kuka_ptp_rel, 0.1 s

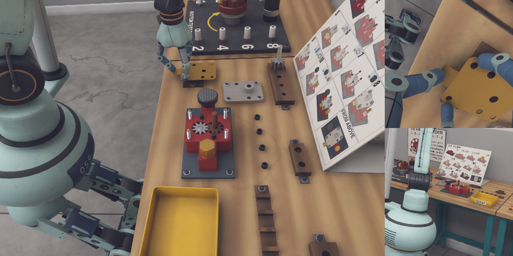R joints -42 10 123 -11 39 43, 268 256 850, -1 0 -100, 99 12 0, 58, tips 0 -14 145, 43 22 147, -44 22 147. Torso joints 162. Base. Camera 467 -460 1359, -16 67 -72, 98 17 -7

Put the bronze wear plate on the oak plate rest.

GRIP(85.9)
SET_thumb({thumb_x 0.0, thumb_y -8.3, thumb_z -0.7})
SET_index({index_x 4.0, index_y 2.2, index_z 0.2})
SET_middle({middle_x -3.0, middle_y 1.6, middle_z 0.0})
